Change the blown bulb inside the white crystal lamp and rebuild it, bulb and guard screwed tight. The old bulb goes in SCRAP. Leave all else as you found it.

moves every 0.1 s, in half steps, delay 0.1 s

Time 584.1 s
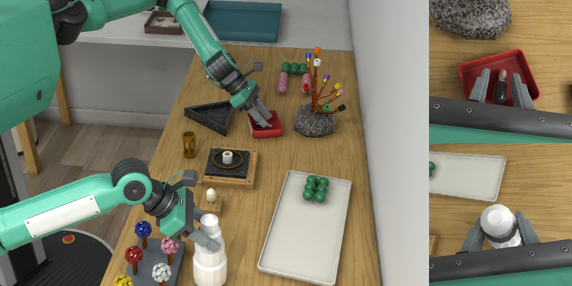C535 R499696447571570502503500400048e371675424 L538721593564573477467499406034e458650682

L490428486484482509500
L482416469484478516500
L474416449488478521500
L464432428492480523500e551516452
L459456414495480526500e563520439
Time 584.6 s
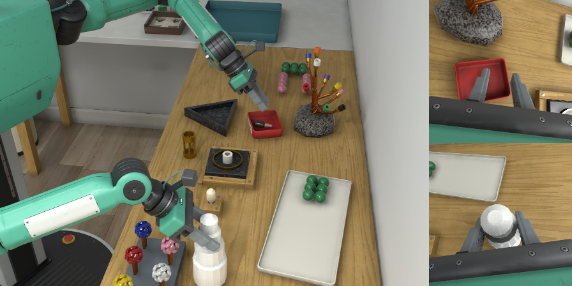C535 R499696447571570502503500400048e371675424 L534703587559578479482487402034e459649681

L454478407495478526500
L452494403495478526500
L451498400495478526500
L451500400497478527500
L450500399498476525500e557522394
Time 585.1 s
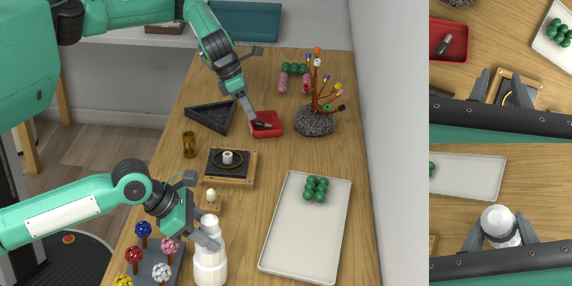C535 R499696447571570502503500400048e371675424 L523698562542590485506480402034e476656660

L449498401499476523500
L450498402501476524500
L450500402501476524500
L451500400502476523500
L450500402503476521500
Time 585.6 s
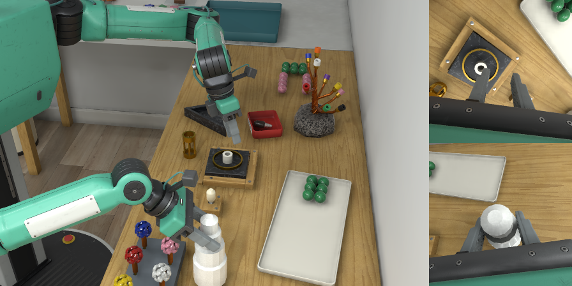C535 R499696447571570502503500400048e371675424 L509698535522597492533485407034e488662631

L450502402503476521500
L451510407503474521505
L460526423503472517500
L470538444502470511500
L481534468500470507500
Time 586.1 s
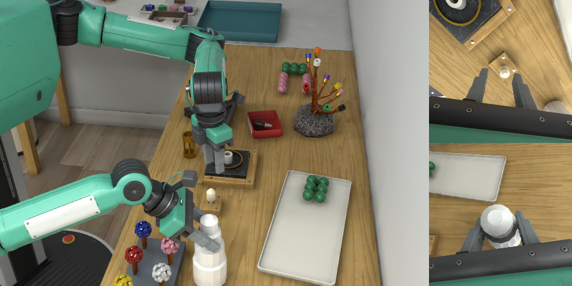C535 R499696447571570502503500400048e371675423 L497702510504600498556497417039e490666602

L488522482499472504500
L494510494500482500500
L496502499500494500503
hold
hold
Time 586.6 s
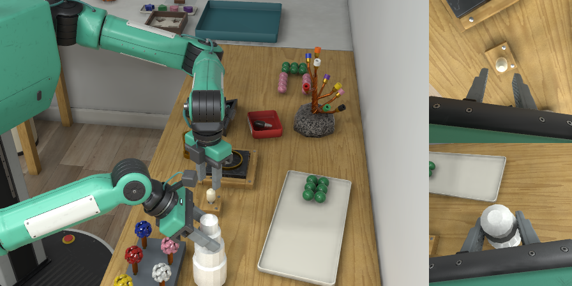C535 R499696447571570502503500400048e371675423 L495708505500600500571500430042e489670596

hold
hold
L499504502
L499514502500500500495
L499528502
L499538502
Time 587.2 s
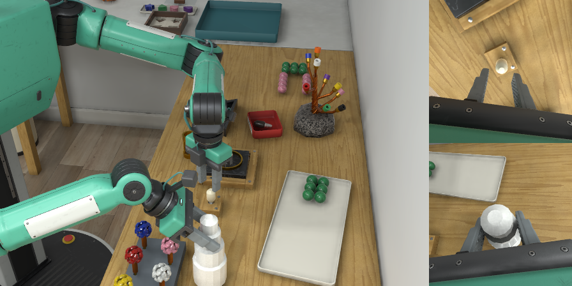C535 R499696447571570502503500400048e371675423 L495710505500600500571500430037e488671597

L501544503e496512502
L501542503498502499497e496512502
L501530503
L499518502
L499508502
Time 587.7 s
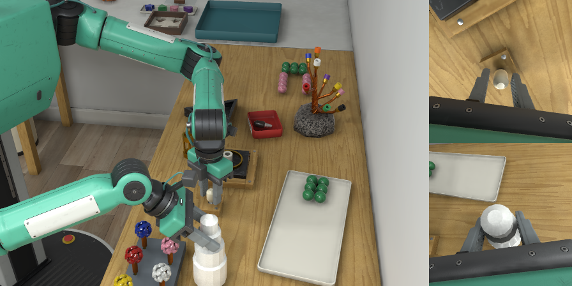C535 R499696447571570502503500400048e371675424 L495721505500600499570499429034e487674598

hold
hold
L497496501500500500477
hold
hold
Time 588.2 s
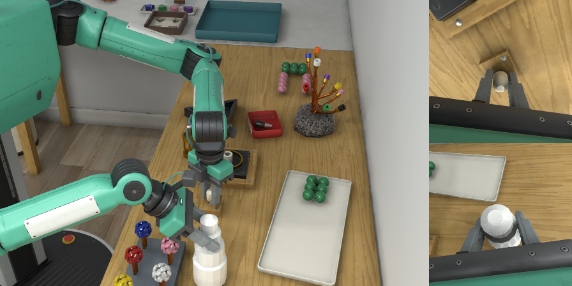C535 R499696447571570502503500400048e371675424 L496721505500600499570500429021e487675598

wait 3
L497486501
L497472501501498498500
L498448503501494498500
L498428506500492500500
L502418516500490500500
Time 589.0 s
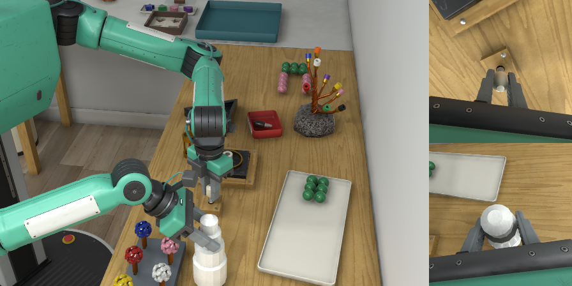C535 R499696447571570502503500400048e371675424 L495716505501600500572499430020e488672597

L505424532500490500500
L513442559500490500500e513454549
L520462581500488500500e510458572
L524480598499488502500e500480589
L522494604501490503500
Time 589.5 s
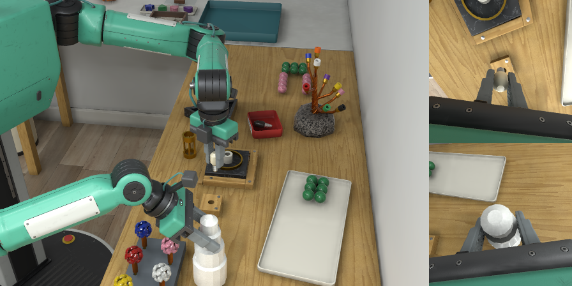C535 R499696447571570502504500400048e371675423 L499699517501600499578499438020e491662608

L524500605502490501500
L524504598501490498500
L515522570500490500500
L507540541502488501500
L502538516500488500500
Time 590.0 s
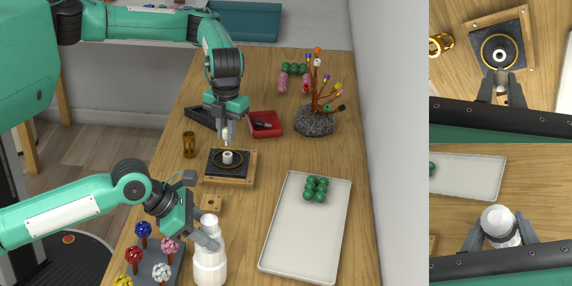C535 R499696447571570502503500400048e371675423 L506701542500600499584499446020e488662632

L499528504501490498500
L497512501
L496502499500498500500
hold
hold
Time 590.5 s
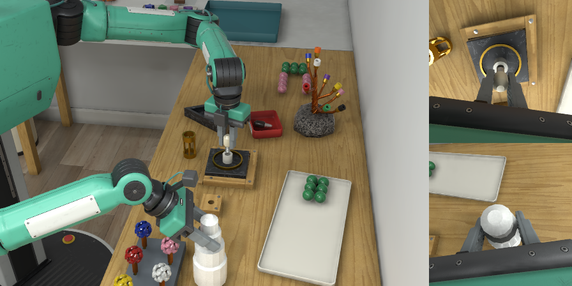C535 R499696447571570502503500400048e371675424 L506708544500600500588500452020e486664634

L497502501
L497508501
L497510501
L497510501
L497510501
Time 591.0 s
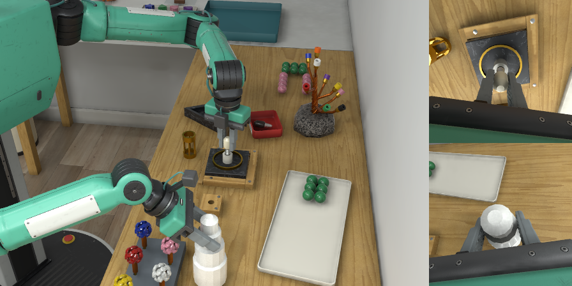C535 R499696447571570502503500400048e371675424 L506710544500600500588500452020e486665635

L497510501500508500500
L497504501500546500500
L497502501500586500500
L497502501500604500500
L497502501500610500500
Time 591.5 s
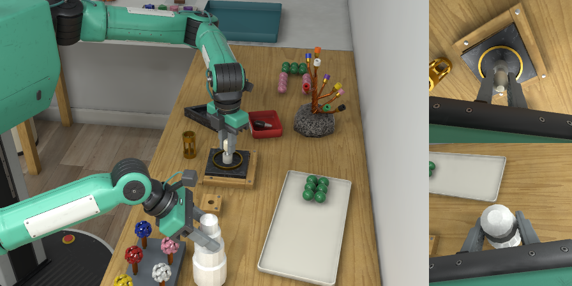C535 R499696447571570502503500400048e371675424 L506711544500600500560500420020e486665635

L497502501500610500500
L497502501500610500500e503488499
L497502501500610500500
L497502501500610500500
L497502501500610500500
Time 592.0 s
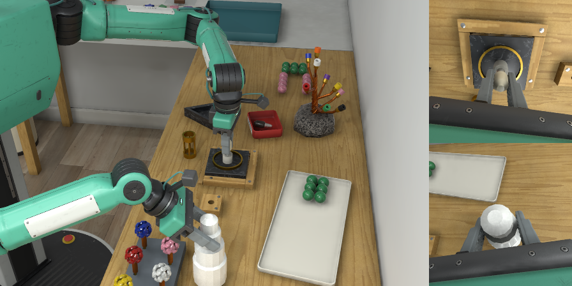C535 R499696447571570502503500400048e371675424 L506711544500600500464500407020e487662635

L497502501500610500500
L496502499500610500500
L496500499500610500500
L496500499500610500500
L496500499500610500500
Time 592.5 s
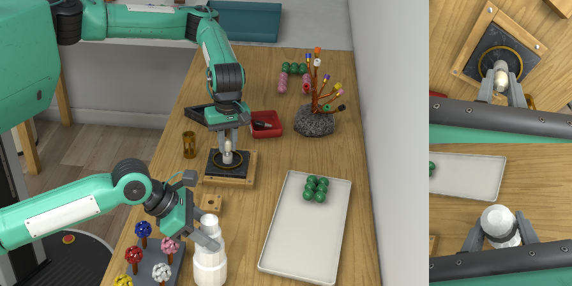C535 R499696447571570502503500400048e371675424 L506712544500600499402500482020e487661635

L496500499500610500500
L496500499500610500500e503490495
L496500499500610500500
L496500499500610500500
L496500499500610500500
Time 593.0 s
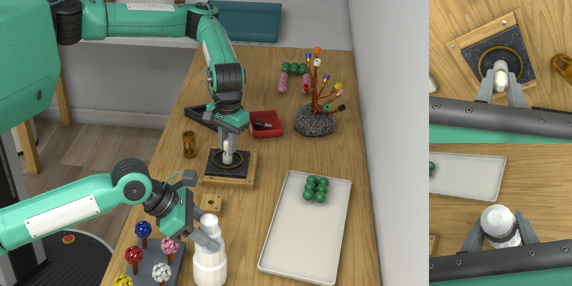C535 R499696447571570502503500400048e371675424 L506712544500600499433501574020e487659636

L496500499500610500500
L496500499500610500500
L496500499500610500500
L494500501500610500500
L494500501500602500500
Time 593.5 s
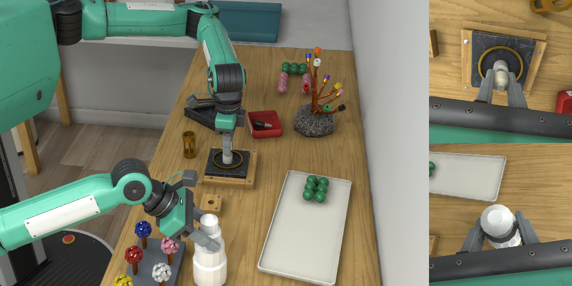C535 R499696447571570502503500400048e371675424 L507712544500600499528501596020e487658635

L494500501500564500500
L494500501500524500500
hold
hold
L494500501500500500511
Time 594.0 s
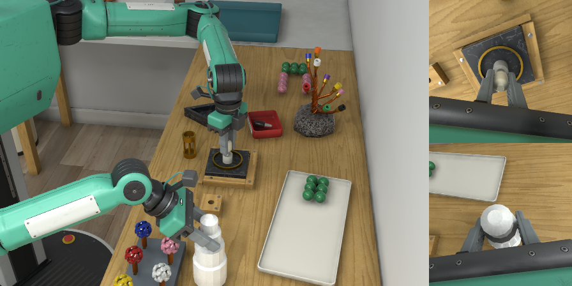C535 R499696447571570502503500400048e371675423 L506712544500600499562500578020e487658635

hold
L497498501
hold
L497496501500492500500e503496492
L497496501500454500500e503496492
L497496501501412498500
